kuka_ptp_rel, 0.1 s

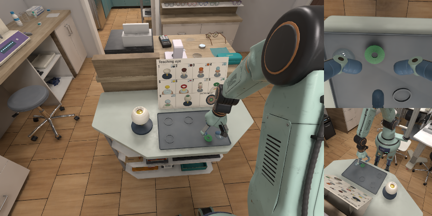R joints 17 24 119 6 30 -76, 384 -124 83, 0 1 -100, 59 80 1, 49, tips 0 -33 135, 28 17 134, -28 16 134. Torso joints 271. Base. Camera 49 193 718, 64 -14 -76, -21 -98 0

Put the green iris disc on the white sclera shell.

PTP_REL {A1 0.21, A2 1.09, A3 0.08, A4 0.11, A5 -1.15, A6 -0.27}
GRIP(50.0)
